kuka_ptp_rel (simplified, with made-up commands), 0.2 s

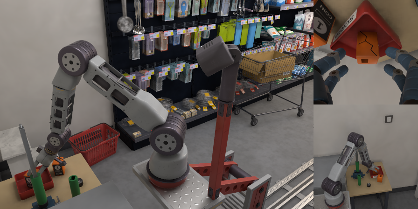R joints 46 45 119 -2 -20 -90, 710 -440 106, 41 -41 -81, 69 72 -1, 71, tips 19 -43 146, 18 44 147, -18 44 146, -18 -43 146. Torso joints 410. Camera 770 646 926, -50 -74 -46, -83 56 0

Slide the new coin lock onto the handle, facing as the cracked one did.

PTP_REL {A1 5.00, A2 -3.54, A3 4.56, A4 -16.43, A5 -1.60, A6 7.82}
GRIP(71.7)
SET_middle({middle_x 0.0, middle_y -1.5, middle_z 0.0})
